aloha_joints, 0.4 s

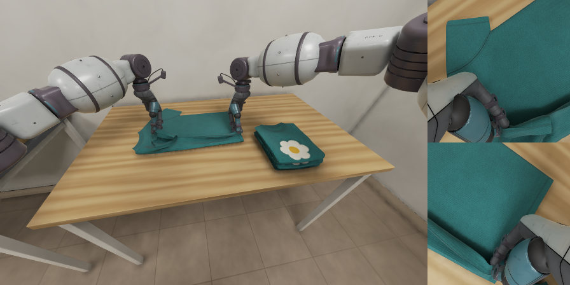R joints -37 144 60 80 114 -82 37, 762 -216 846, -74 1 -68, 68 -1 -74, 0, tips 23 55 151, 32 71 155, 6 64 151. L joints 120 29 -79 68 89 -103 39, 815 150 858, -73 0 -68, -68 1 73, 0, tips 17 -60 149, 33 -62 153, 5 -68 155. Torso joints 290. Base. Head -10 42. Camera 258 -14 1245, 73 -13 -67, -17 -98 0
[2.090, 0.513, -1.380, 1.194, 1.546, -1.798, 0.679, 0.00, 0.017, -0.060, 0.149, 0.033, -0.062, 0.153, 0.005, -0.068, 0.155, -0.653, 2.505, 1.049, 1.400, 1.985, -1.432, 0.647, 0.00, 0.023, 0.055, 0.151, 0.032, 0.071, 0.155, 0.006, 0.064, 0.151, 0.290, 0.000, 0.000, 0.000, -0.174, 0.733]

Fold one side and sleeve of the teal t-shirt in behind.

[2.093, 0.477, -1.384, 1.116, 1.542, -1.811, 0.640, 0.00, 0.025, -0.081, 0.139, 0.029, -0.045, 0.145, 0.007, -0.055, 0.149, -0.658, 2.510, 1.049, 1.388, 1.991, -1.438, 0.640, 0.00, 0.025, 0.079, 0.140, 0.029, 0.048, 0.145, 0.006, 0.060, 0.149, 0.290, 0.000, 0.000, 0.000, -0.174, 0.733]
